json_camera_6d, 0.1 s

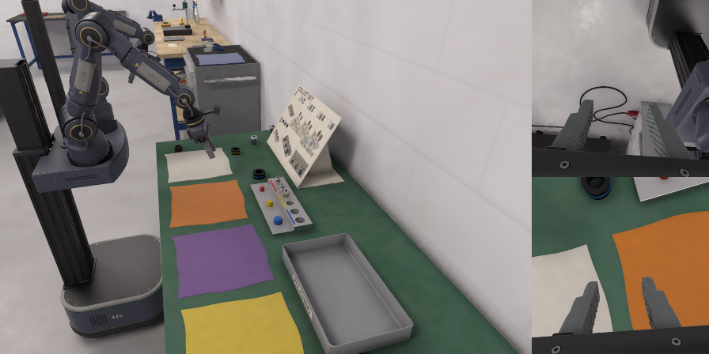R -197 -92 1337, 34 79 51, 8 51 -85, 44. L -672 -488 1824, -45 83 34, 28 49 -82, 54. Base. Camera 1596, 0 -86 -51
{"right": {"position": [-0.197, -0.092, 1.337], "rotation": [0.936, -0.334, -0.110, 0.083, 0.513, -0.854], "gripper": 0.044}, "left": {"position": [-0.672, -0.488, 1.824], "rotation": [0.847, 0.272, 0.456, 0.285, 0.492, -0.823], "gripper": 0.054}, "base": [0.000, 0.000, 0.000]}

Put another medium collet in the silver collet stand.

{"right": {"position": [-0.197, -0.093, 1.338], "rotation": [0.936, -0.334, -0.110, 0.083, 0.513, -0.854], "gripper": 0.044}, "left": {"position": [-0.672, -0.488, 1.826], "rotation": [0.848, 0.273, 0.455, 0.284, 0.491, -0.824], "gripper": 0.055}, "base": [0.000, 0.053, 0.002]}
